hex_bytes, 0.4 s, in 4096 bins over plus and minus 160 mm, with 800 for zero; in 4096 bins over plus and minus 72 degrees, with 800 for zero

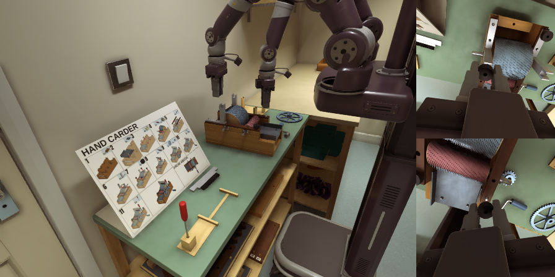R 232 398 1011, 0 100 -1, -3 1 100, 24. L 19 317 967, -2 100 1, 47 0 88, 24. Base. Camera 581, -3 48 87, 100 7 0

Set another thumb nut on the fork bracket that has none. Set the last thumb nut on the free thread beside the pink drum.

7BA7FD91C7F580180CFFF95682DA357FA7F4800FFF800800800
